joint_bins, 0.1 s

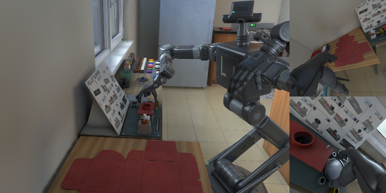R joints 88 49 -96 120 40 -85 98, 489 -201 40, 1 0 -100, 94 -35 1, 75, tips 14 -1 125, 24 89 126, 7 89 125, -10 43 56, -22 42 51. L joints -42 84 99 121 96 -101 25, 328 429 333, 0 0 -100, -100 0 0, 96, tips 15 12 123, 21 -106 124, 4 -106 125, -13 -107 122, -28 -104 102. Torso joints 201. Base. Camera 922 1155 630, -27 -89 -36, -96 28 2

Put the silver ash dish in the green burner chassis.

128 128 128 128 128 128 128 158 128 128 128 128 128 128 128 128 128 128 128 128 128 128 128 128 128 128 128 128 128 128 255 128 128 128 128 128 128 128 128 128 128 128 128 128 128 128 128 128 128 128
